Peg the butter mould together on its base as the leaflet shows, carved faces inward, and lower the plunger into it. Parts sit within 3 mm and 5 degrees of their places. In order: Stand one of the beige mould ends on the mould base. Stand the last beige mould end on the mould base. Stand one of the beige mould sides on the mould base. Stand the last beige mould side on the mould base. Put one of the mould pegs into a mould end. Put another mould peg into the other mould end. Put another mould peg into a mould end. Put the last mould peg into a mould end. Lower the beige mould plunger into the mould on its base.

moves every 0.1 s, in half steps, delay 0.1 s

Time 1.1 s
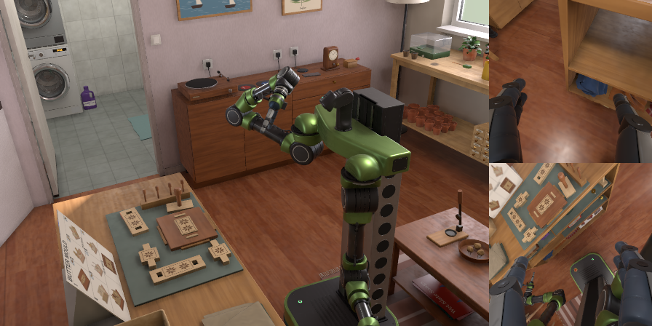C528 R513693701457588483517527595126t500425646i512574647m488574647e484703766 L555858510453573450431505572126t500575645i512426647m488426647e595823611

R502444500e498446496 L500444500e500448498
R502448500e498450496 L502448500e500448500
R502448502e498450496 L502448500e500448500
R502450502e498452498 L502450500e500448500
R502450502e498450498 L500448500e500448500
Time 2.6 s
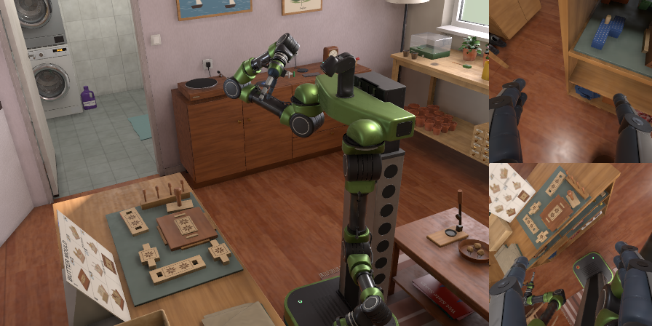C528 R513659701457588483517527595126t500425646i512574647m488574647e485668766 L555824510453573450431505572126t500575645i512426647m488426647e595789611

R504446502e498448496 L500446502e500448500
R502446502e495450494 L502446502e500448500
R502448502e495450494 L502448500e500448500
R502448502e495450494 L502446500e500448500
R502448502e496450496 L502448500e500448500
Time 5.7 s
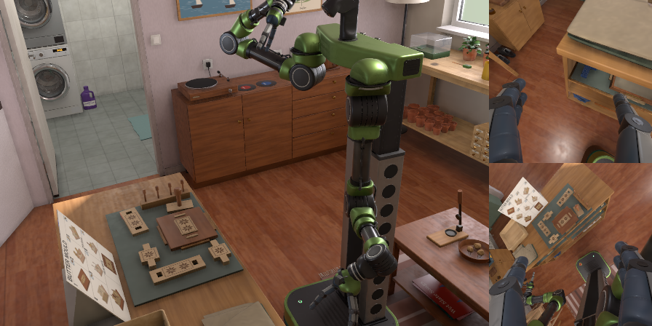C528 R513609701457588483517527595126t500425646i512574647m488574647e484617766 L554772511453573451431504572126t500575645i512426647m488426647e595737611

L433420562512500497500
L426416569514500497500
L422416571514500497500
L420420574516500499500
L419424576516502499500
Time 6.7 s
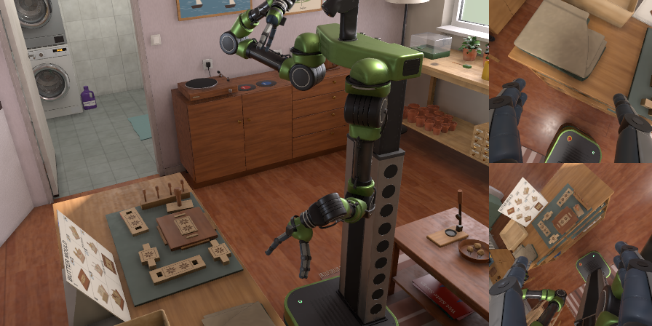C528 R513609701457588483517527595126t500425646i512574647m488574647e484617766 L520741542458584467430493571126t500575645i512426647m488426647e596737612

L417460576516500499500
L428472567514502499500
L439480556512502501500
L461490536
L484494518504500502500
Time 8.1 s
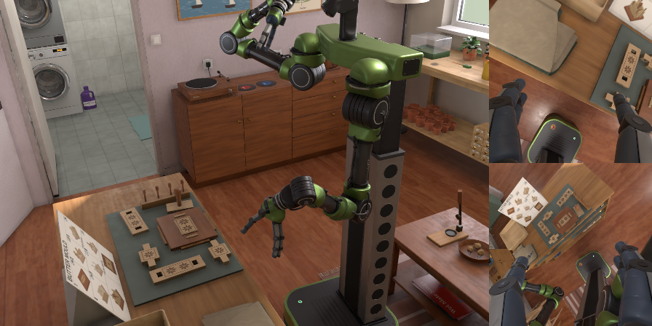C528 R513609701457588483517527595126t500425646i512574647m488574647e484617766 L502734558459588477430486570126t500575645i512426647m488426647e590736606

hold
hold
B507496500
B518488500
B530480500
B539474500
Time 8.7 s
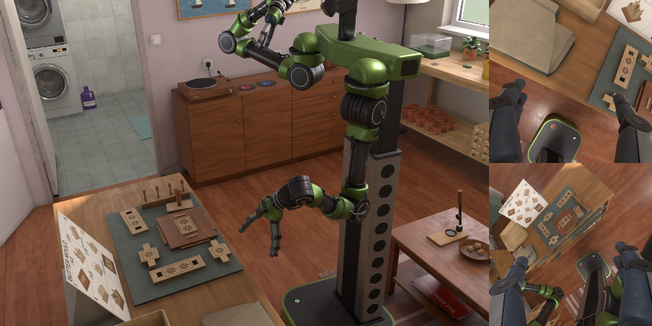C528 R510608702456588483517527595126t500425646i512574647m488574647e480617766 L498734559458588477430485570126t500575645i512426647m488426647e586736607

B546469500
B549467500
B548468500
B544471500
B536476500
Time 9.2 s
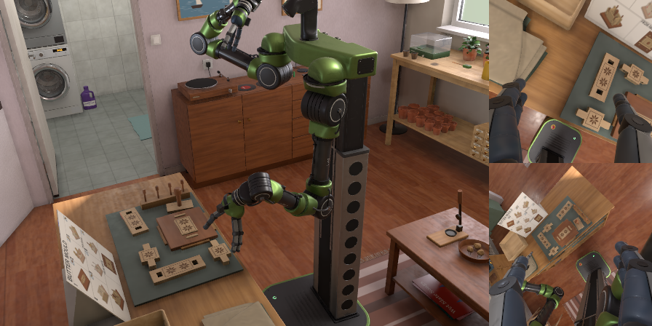C528 R476609711457589482517527595126t500425646i512574647m488574647e452617774 L466735567459588477430486570126t500575645i512426647m488426647e558736614

B526483500
B514491500
hold
hold
hold
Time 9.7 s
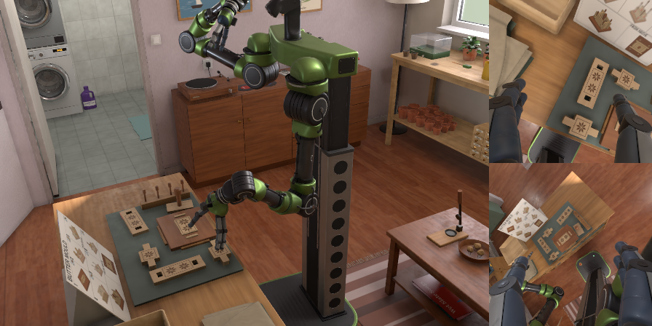C528 R466609714457589483517527595126t500425646i512574647m488574647e439616779 L456734570459588477430486570126t500575645i512426647m488426647e544736618

hold
hold
hold
hold
hold
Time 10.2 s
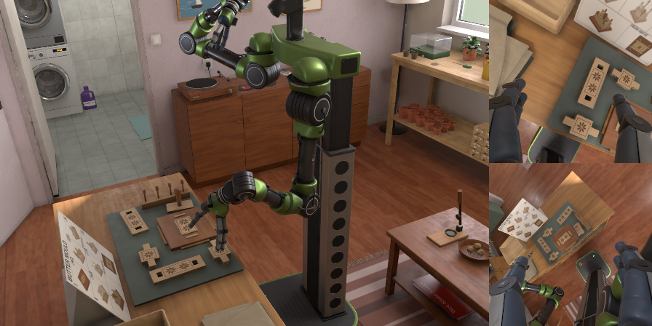C528 R466609714457589483517527595126t500425646i512574647m488574647e438617777 L456735570459588477430486570126t500575645i512426647m488426647e544736618

hold
hold
hold
hold
R494504501489492485500t500504500i500496500m500496500 L494504503484510503500t500496500i500504500m500504500
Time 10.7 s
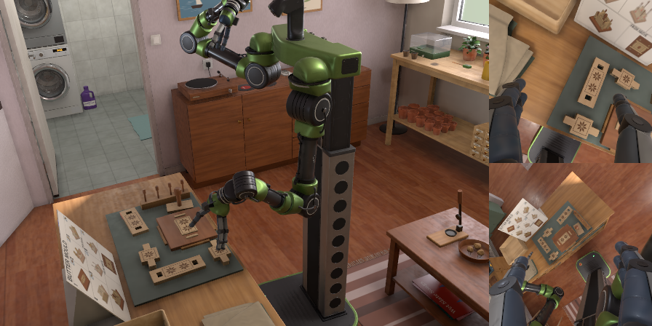C528 R467609714457588483517527595126t500425646i512574647m488574647e438617778 L456734570459588477430486570126t500575645i512426647m488426647e544736618

R488510503479484470500t500512500i500488500m500488500 L489508507469522509500t500488500i500512500m500512500
R479516508466474457500 L481512514451534513500t500488500i500512500m500512500
R473520511459468452500t500511499i500489499m500489499 L477512516443542513500t500489500i500511500m500511500
R465520509453464450500t500511499i500490499m500490499 L473516517437546514500t500489500i500511500m500511500
R460522506449462450500t500511500i500489500m500489500 L473516515435546514500t500489500i500511500m500511500
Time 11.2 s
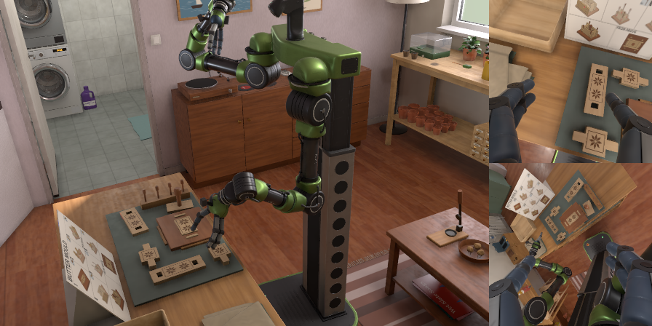C528 R463612714484590460511542590104t500439646i512560647m488560647e435636779 L452736572447576463446504584105t500562646i512440647m488440647e549737623

R456524502445462453500t500512500i500488500m500488500 L473518513435548516500t500489500i500511500m500511500
R454528498444462457500t500513500i500487500m500487500 L475518510437548514500t500489500i500511500m500511500
R449532495440464461500t500512500i500488500m500488500 L477518510437548514500t500489500i500511500m500511500
R445538489437466466500t500512500i500488500m500488500 L475516512437548514500t500489500i500511500m500511500
R440544481433470468500t500512500i500488500m500488500 L475516510435550512500t500489500i500511500m500511500
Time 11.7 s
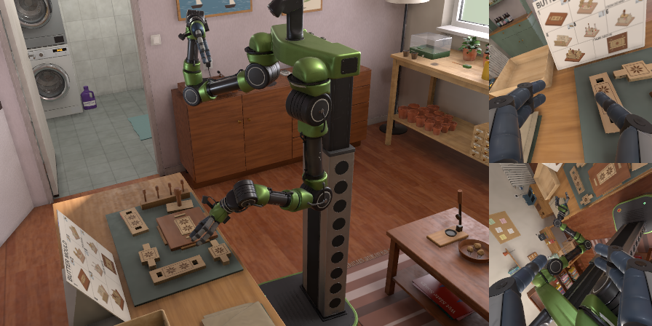C528 R454617714527564428507573568069t500457645i512542646m488542646e436676769 L445740574425549455475542587072t500545646i512456647m488456647e558736629

R437550472431474470500t500503500i500498500m500498500 L475516510437550512500t500493499i500506499m500506499
R436556458429480472500t500513498i500490499m500490499 L475518508437550512500t500498500i500502500m500502500
R437560444427486473500t500504500i500495500m500495500 L475518508437550510500t500493499i500505499m500505499
R437562429425496473500t500511498i500491499m500491499 L475516508437550510500t500484496i500513498m500513498
R438562417427504469500t500499501i500499501m500499501 L473514509436550508500t500495500i500504500m500504500
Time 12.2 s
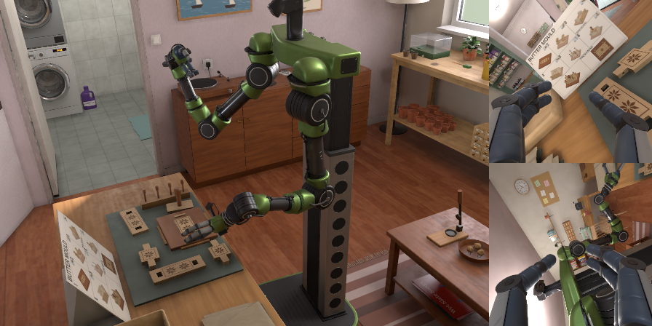C528 R440627706549512414517596523044t500470645i512531646m488531646e452710748 L439743577408523470499578563052t500534645i512465646m488465646e560736630

R439560405430514464500 L472514507436550508500t500504501i500498501m500498501
R438556399436520458500 L472514507436550506500
R436552397443526451500i500501500m500501500 L472516507436552506500
R437550401454530442500 L471514509438552506500i500498500m500498500
R435552410466530435500 L471514509438552504500
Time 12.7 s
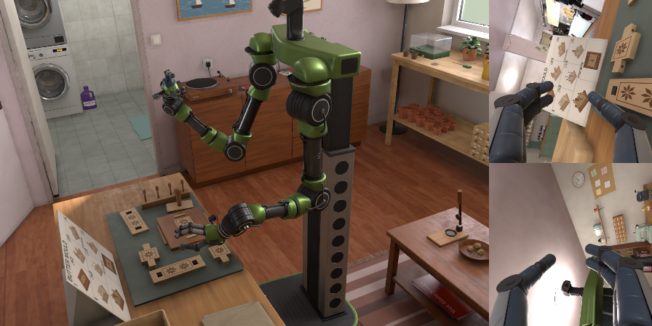C528 R425638686534456417544586473045t500469646i512530647m488530647e479730728 L432746579400510499509598518052t500535646i512466647m488466647e556736627

R434554420477526428500 L471512509438552502500
R435560432485520425500 L471512509438552502500
R440564441491514426500 L471510509438552502500
R452560454496508434500 L469510509438552500500
R465552465499504446500 L469510509438552498500
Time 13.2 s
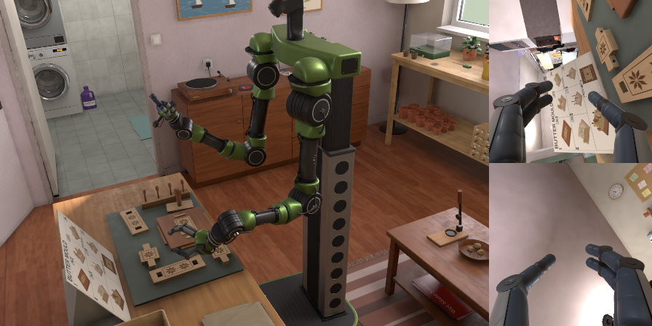C528 R410650670491437423574548452045t500469646i512531647m488531647e500735724 L425749582407515532505595469053t500535646i512465647m488465647e547736621

R473548472500500452500 L469510509438552498500
R478548476500498456500 L469508509437554496500
R482550478500498456500 L469508511439554496500
R484552479502496456500 L469508511439554494500
R486556479502496456500 L469508511439554494500
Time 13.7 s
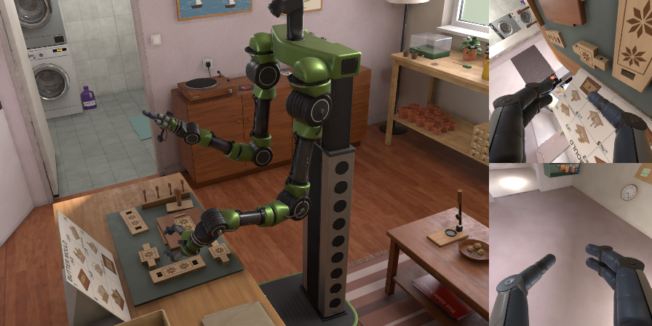C528 R403661664470444423586519453045t500469646i512531647m488531647e506736725 L419752584425537555486572432053t500535646i512465647m488465647e535735613

R490560477500494456500 L467508513439554494500
R494574474501492448500 L467508513441554491500
R497588472500488438500 L467508513441554489500
R507602471501486428500 L469506513441554489500
R516612472501486424500 L469506515441554489500
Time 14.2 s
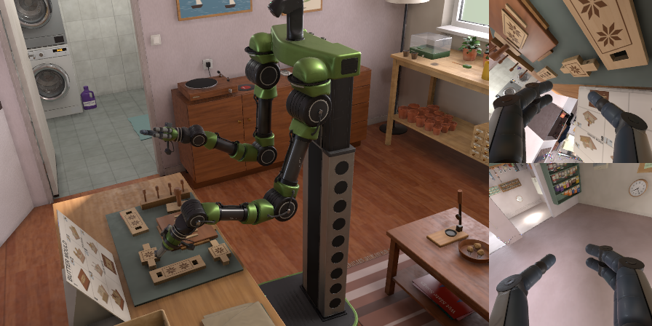C528 R400678658455458421589483458045t500469646i512531647m488531647e511737726 L412755587452567557457539418053t500535646i512465647m488465647e522731608

R528614473501486422500 L467506515441554487500
R538616476501486420500 L467508517442554485500
R548614481501486420500 L467508517442554485500
R559612487503486419500 L467510517442554485500
R569608490503486421500 L469514517442554483500
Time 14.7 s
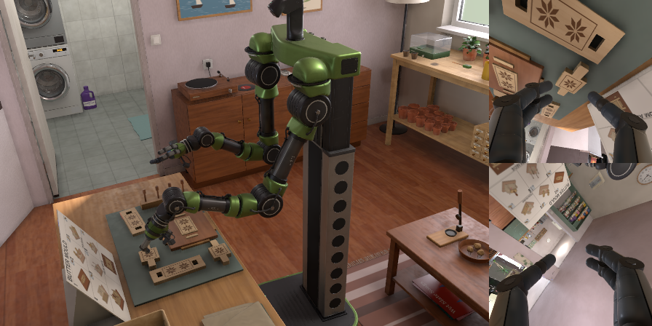C528 R407703653447487416568435467045t500469646i512531647m488531647e517736729 L405758589480591536428511432053t500535646i512465647m488465647e510727608

R576604495505488421500 L469520517444554481500
R580596501505490425500 L473538515450550483500
R581584505506492431500 L477556514459542486500
R575570507506492439500 L487570509473526490500
R565554508507494449500 L494570505
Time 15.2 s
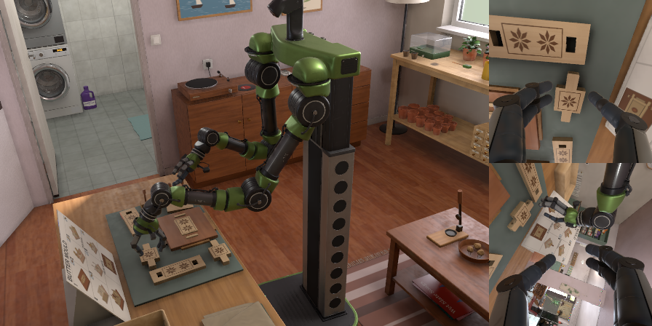C528 R423725652455517413526409469045t500469646i512531647m488531647e522736732 L400766592499600504408501460053t500535646i512465647m488465647e501722613

R543532506505496467500 L500550500496504500500
hold
R508504501
hold
hold
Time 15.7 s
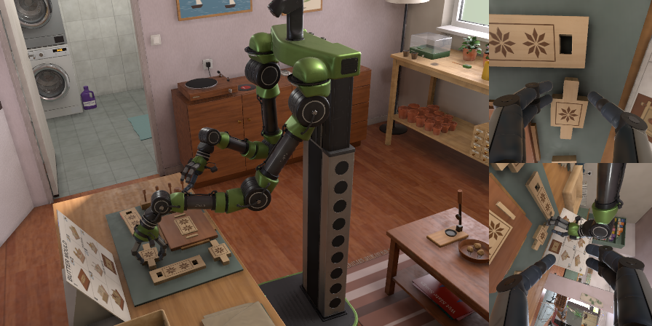C528 R430731653461527412509406467045t500469646i512531647m488531647e523736732 L399774592500600500407500463053t500535646i512465647m488465647e500722614

L502498502
hold
R502498500
L502498502
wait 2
R502498498 L502518502t500495500i500505500m500505500
R499500494 L500538502498500500500
R497502490 L500544500t500495500i500505500m500505500
R497502490 L500534500t500495500i500505500m500505500
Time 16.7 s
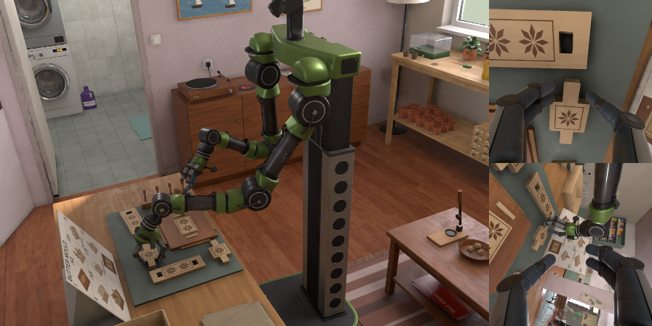C528 R430731652461527412509406467045t500469646i512531647m488531647e523736732 L399778592500600500407500463045t500531646i512469647m488469647e501722614

R497502490 L502518500t500494500i500505500m500505500
R497502490 Li500505500m500505500
R497502490 Lt500494500i500505500m500505500
R497502490 Lt500494500i500505500m500505500
R497502488 Lt500494500i500505500m500505500
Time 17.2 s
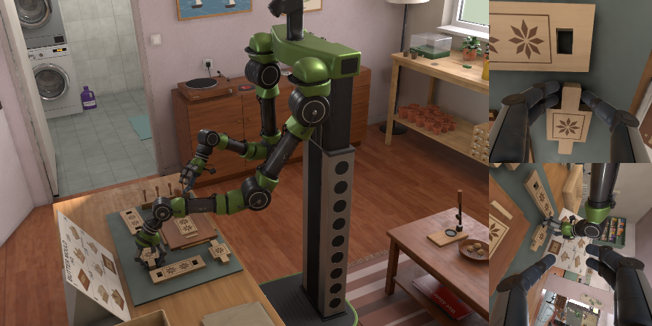C528 R429732650461527412509406467045t500469646i512531647m488531647e521736731 L399781592500600500407500463032t500524646i512476647m488475647e500722614

R497502488 Lt500494500i500505500m500505500
R497502486 Lt500494500i500505500m500505500
R497502486 Lt500499500i500501500m500506500
R497502486 Lt500493497i500505498m500505498
R497504488 Lt500482492i500514495m500513495
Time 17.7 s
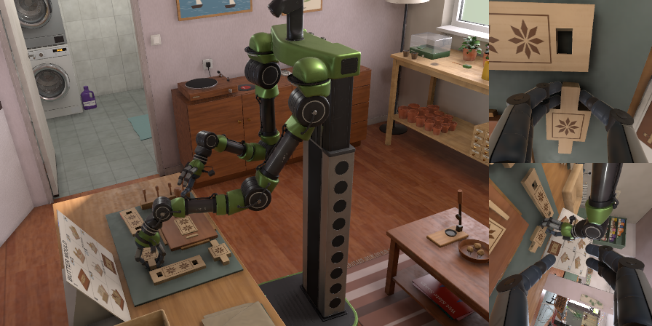C528 R427733647461527412509406467045t500469646i512531647m488531647e519736731 L399781592500600499407500463023t500520646i512479647m488480647e501722614

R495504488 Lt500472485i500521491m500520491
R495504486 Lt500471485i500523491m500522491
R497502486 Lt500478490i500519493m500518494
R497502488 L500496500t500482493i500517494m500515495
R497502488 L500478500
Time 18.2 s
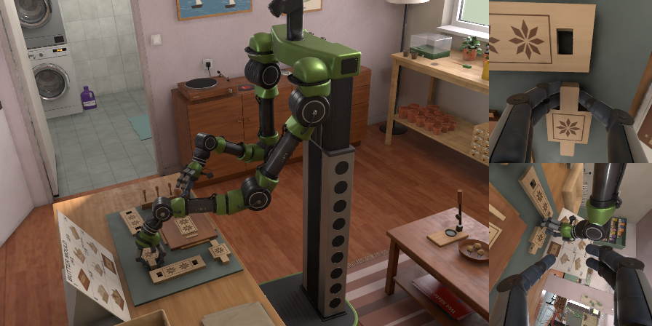C528 R426734644461527412509406467045t500469646i512531647m488531647e517736729 L399781592500600500407500463019t500517644i512480646m488481646e500722614

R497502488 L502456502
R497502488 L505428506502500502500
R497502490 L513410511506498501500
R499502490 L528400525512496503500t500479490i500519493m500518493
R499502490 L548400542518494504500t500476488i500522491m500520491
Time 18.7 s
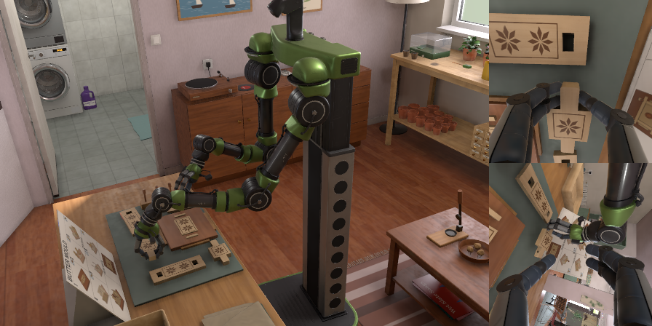C528 R425735642461527412509406467045t500469646i512531647m488531647e515737728 L400769593499600501407500463019t500517644i512480646m488481646e501723614

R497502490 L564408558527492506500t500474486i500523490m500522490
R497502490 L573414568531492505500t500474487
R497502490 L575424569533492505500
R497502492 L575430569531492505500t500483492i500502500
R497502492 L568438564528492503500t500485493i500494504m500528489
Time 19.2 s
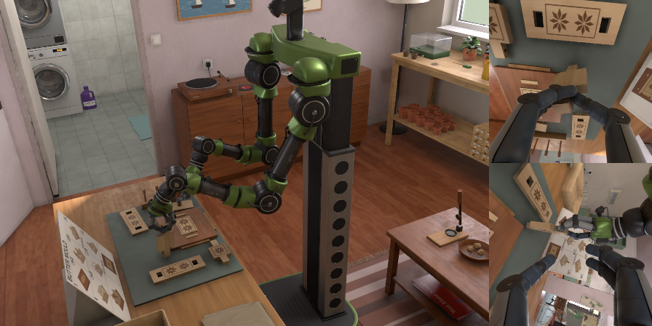C528 R424735639461527412509406467045t500469646i512531647m488531647e514737727 L413750606494598520409503458001t500507640i512502637m488476647e510728616

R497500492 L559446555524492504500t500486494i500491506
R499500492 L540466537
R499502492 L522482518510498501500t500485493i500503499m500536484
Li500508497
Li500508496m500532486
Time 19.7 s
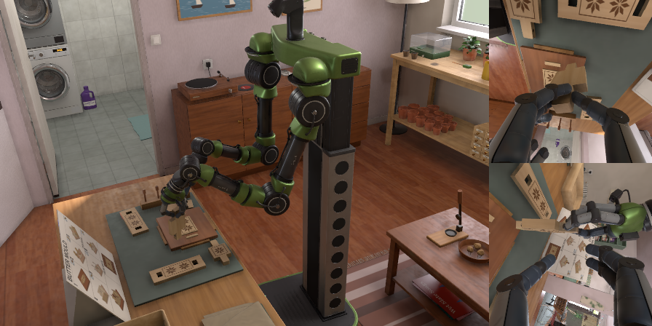C528 R423736638461527412509406467045t500469646i512531647m488531647e513737727 L422742615490594533411507455006t500508642i512494643m488477647e517731618

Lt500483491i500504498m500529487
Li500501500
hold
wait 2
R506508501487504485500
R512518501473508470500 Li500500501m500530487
